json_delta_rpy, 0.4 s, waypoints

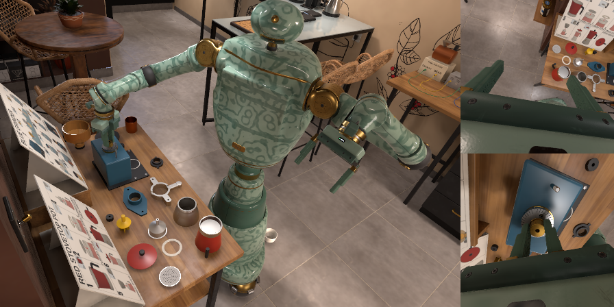R 412 -439 166, 0 1 -100, -97 -23 0, 24. L 377 343 463, 62 -22 -75, -29 -96 4, 110. Base. Camera 1052 425 1005, -69 -35 -63, -54 83 14

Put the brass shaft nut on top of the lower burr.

{"right": {"position": {"x": -1.3, "y": -0.7, "z": -1.3}, "rotation": {"roll": 0.2, "pitch": 0.4, "yaw": -52.0}, "grip": 0.13}, "left": {"position": {"x": 0.3, "y": -0.2, "z": 0.1}}}
